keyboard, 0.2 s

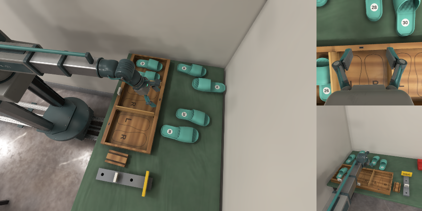R -13 706 370, 53 84 -11, -21 0 -98, 80. Base. Camera 810, 0 91 42, 100 0 0

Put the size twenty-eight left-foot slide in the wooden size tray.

> d44 f1 s15
